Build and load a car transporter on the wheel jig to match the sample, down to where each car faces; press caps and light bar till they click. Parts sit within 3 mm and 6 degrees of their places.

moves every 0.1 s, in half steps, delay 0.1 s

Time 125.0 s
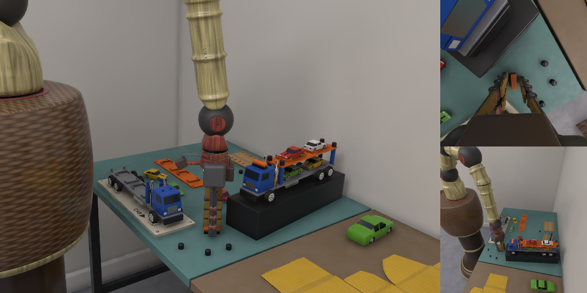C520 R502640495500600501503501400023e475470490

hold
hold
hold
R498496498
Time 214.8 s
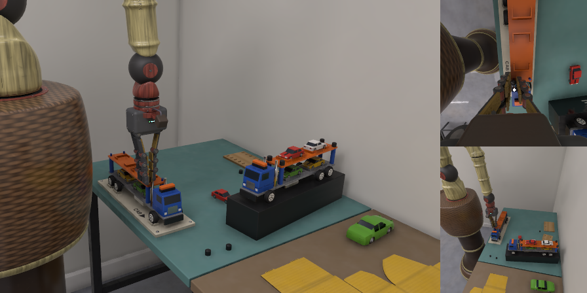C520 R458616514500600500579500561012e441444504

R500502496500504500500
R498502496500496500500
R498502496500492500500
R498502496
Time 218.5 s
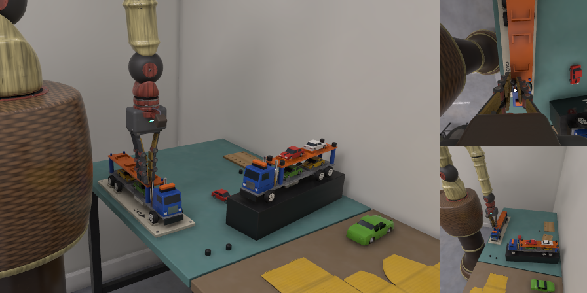C520 R458616514499600500580500560012e440444504

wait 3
R500496498
R500498498
R500502498
R498508498
R498508498
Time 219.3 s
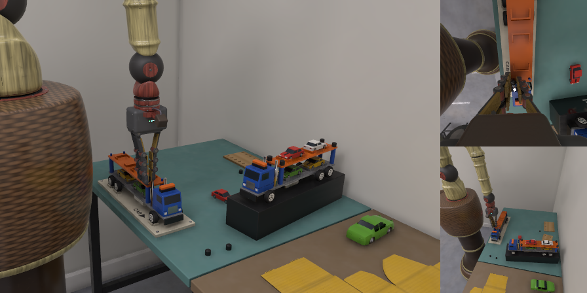C520 R458616514499600500580500560012e441444504

R498506500
R498506500
R496504500
R496502498
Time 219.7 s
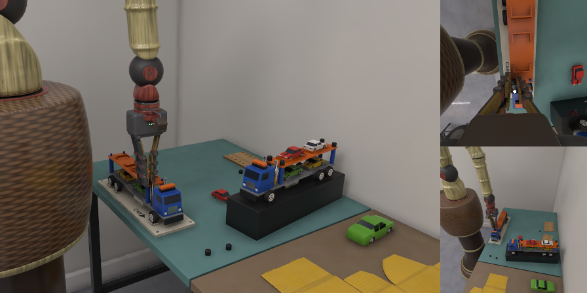C520 R458617514499600500580500560012e442446505

hold
hold
hold
R496504498
R496508498
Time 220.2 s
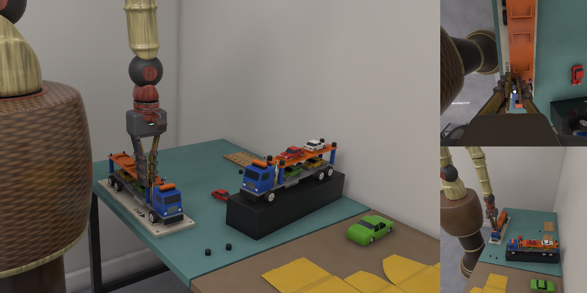C520 R458618514500600500580500560012e442446505

R496510498
R496512498
R496512498
hold
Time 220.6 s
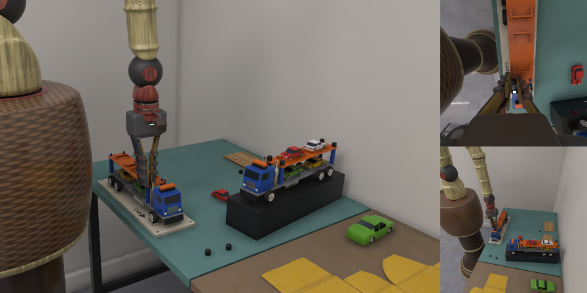C520 R458618514500600500580500560012e442446505

hold
R496504498500500500517
R496500496
R496498498
R496496498
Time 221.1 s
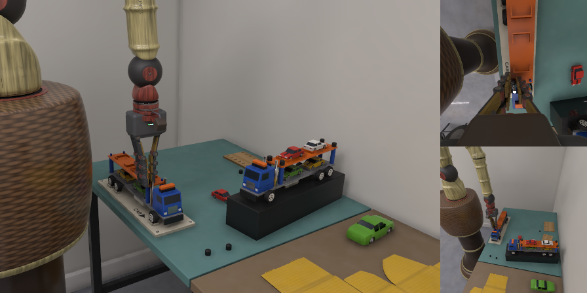C520 R458618514500600500580500560012e442446505

R496484498
R500468496
R506450490500504500500
R513440482500510500500
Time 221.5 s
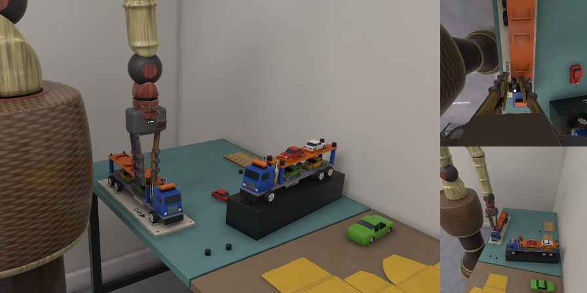C520 R458615514500600500580500560029e440443504

R529444469500522500500
R544458453500534502500
R558478440500550502500
R568494430500564502500
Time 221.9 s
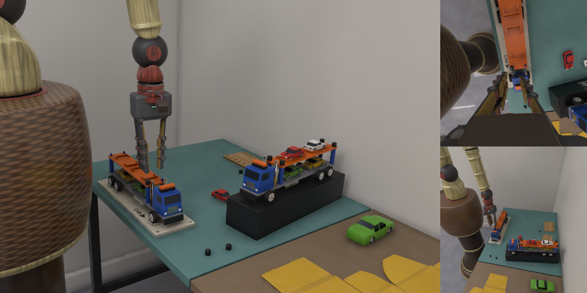C520 R463604508500600501588499548029e437435496

R572508424500574500500
R574516422498580500500
R573526422498582500500
R570532424498582500500
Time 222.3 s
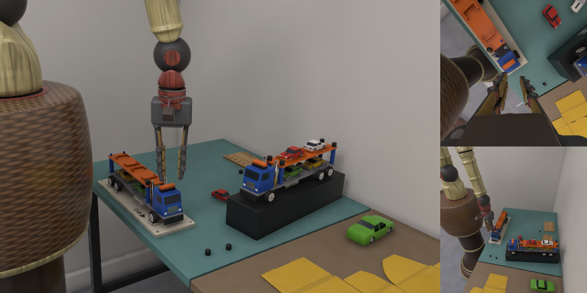C520 R478605494499600502600501500029e445437486

R566540426498580500500
R562546432498578500500
R554558440498570500500
R546566449496560498500
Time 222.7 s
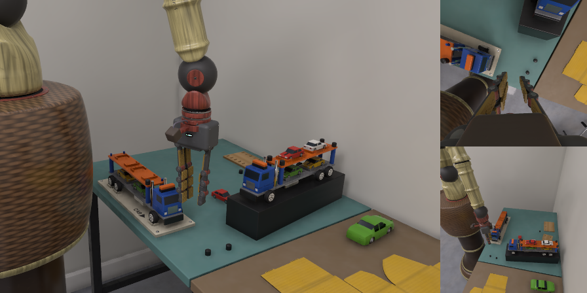C520 R492614479499600502584502446029e457446477

R533568463496542498500
R519564477498526498500
R508552488
R500536496500504498500
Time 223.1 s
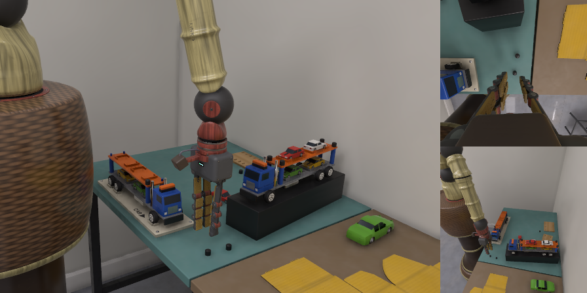C520 R500627471499600501563501422029e467459472

R498516498
hold
hold
hold
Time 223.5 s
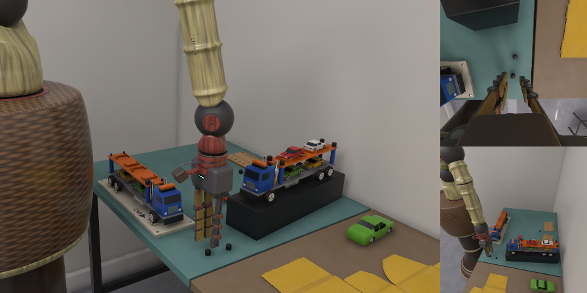C520 R500633470499600501561501421029e469463471

hold
hold
R498498502
hold
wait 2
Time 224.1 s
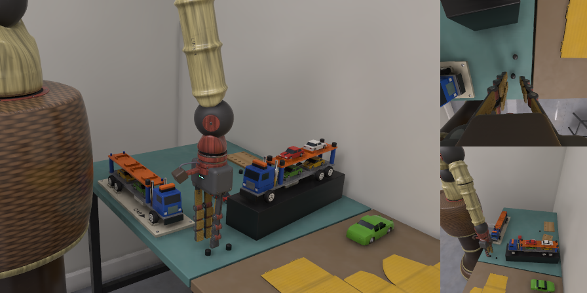C520 R500633470500600501561501421029e469464471

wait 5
R496510502
R496524502498500498500
R496532502
R500528500
R498518500
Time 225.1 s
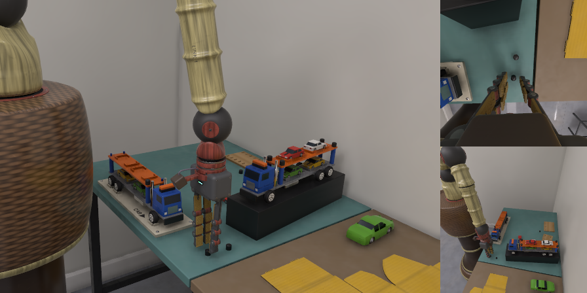C520 R500636470500600500561500421029e471467472

hold
hold
hold
hold
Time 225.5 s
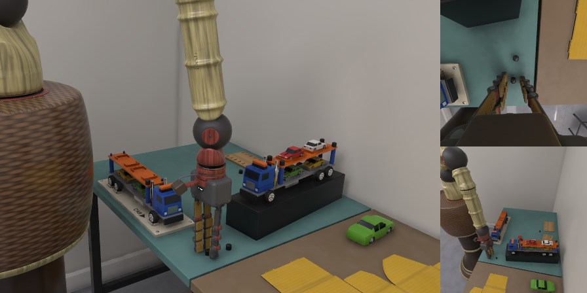C520 R500640470500600500561500421029e472470472

R498496500500500500477
hold
hold
hold
hold
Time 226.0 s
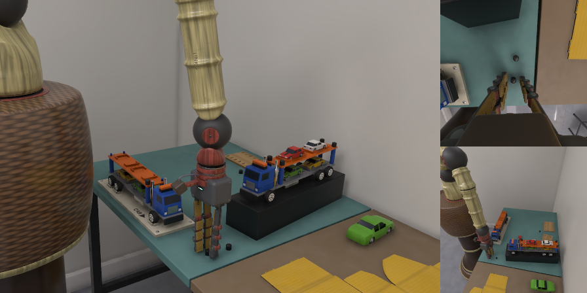C520 R500640471500600500561500421029e472470472

hold
hold
R498498500
hold
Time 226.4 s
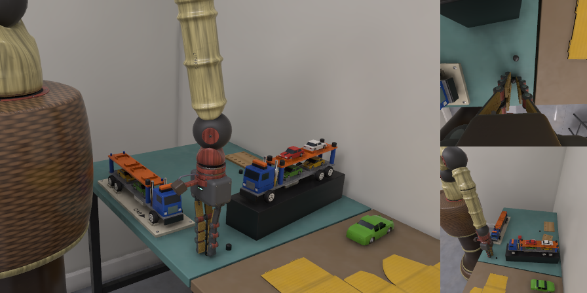C520 R500640471500600500561500421012e472470472

hold
R498496500
R498484500
R498468500
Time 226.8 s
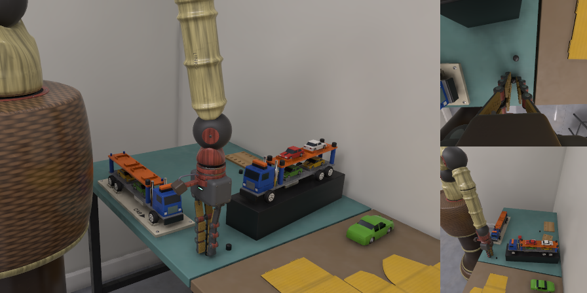C520 R500640471500600500561500421012e472470472

R496446502500506500500
R494430504500514500500
R485416516500530500500
R475412531502546500500
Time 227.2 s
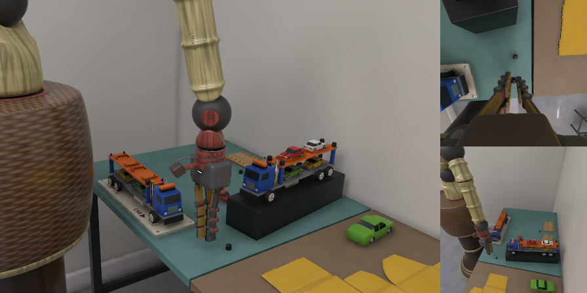C520 R500628471501600500556499417012e468461472

R466420547502562500500
R458432559502570502500
R450448568502574502500
R446458574502576502500e456464549
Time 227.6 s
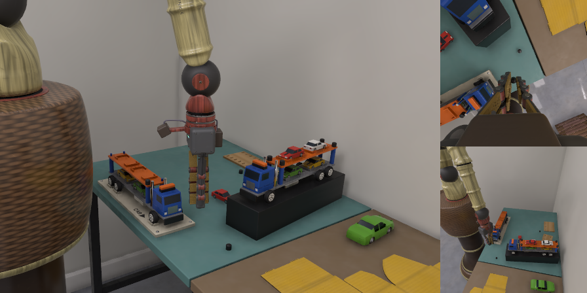C520 R493613481501600500514500401012e458447478

R441468578502578502500e456474551
R439474582502578502500
R439480582502578502500
R441486582502576502500
